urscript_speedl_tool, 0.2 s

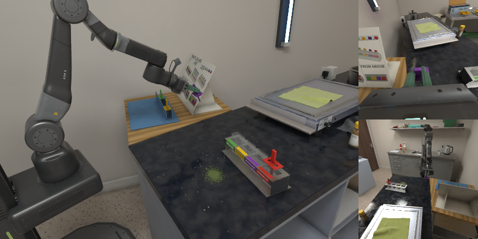R 51 356 1006, 82 50 29, 34 0 -94, 15. Base. Camera 1366, -4 45 89, 100 8 0

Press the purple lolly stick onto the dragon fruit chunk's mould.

speedl(in_tool([0.015, 0.226, 0.034, 0.22, 0.05, 0.07]), a=5)
rq_move(255)
set_base([0.000, 0.000, 0.00])
